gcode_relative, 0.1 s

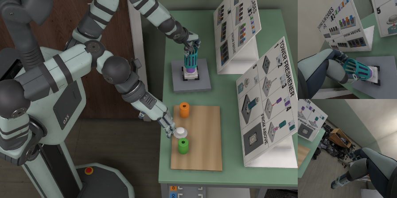R 473 -58 1288, 0 0 -100, 99 -15 0, 81, tips 13 -10 103, 18 89 104, 3 90 105, -11 90 102. L 403 500 1020, 1 -1 -100, -35 -94 0, 46, tips 13 -9 104, 18 -67 105, 3 -68 105, -11 -62 102. Base. Camera 733 -627 2165, -28 57 -78, 93 36 -7

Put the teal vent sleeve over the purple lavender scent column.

T2 G91 G1 X-0.2 Y0.1 Z-8.3 A0.0 B0.0 C0.0 S31.5
